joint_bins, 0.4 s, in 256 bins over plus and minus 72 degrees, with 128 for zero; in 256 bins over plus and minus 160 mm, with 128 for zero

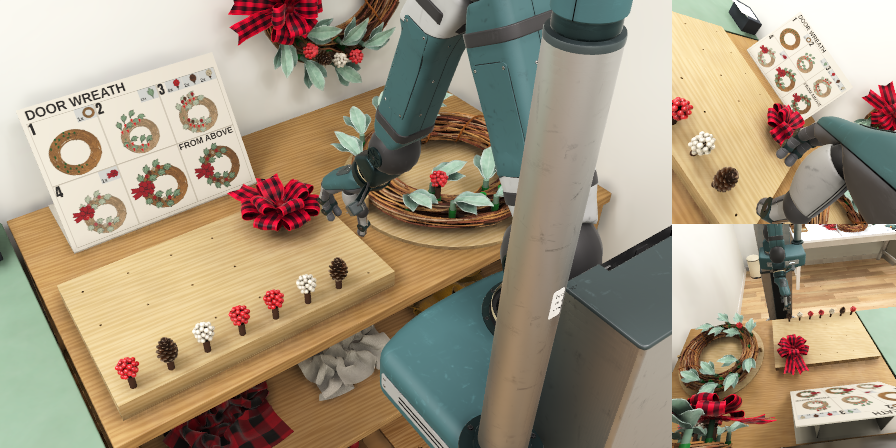R joints -2 18 142 -18 -12, 470 21 142, 3 -12 -99, 98 19 0, 52, tips 15 13 124, 24 80 125, 7 80 125. Torso joints 717. Base. Camera -347 540 940, 66 -40 -64, -54 -84 -3

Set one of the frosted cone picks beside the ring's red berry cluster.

121 140 128 116 130 139 128 128 128 128 128 128 128 128 128 128 128 128 128
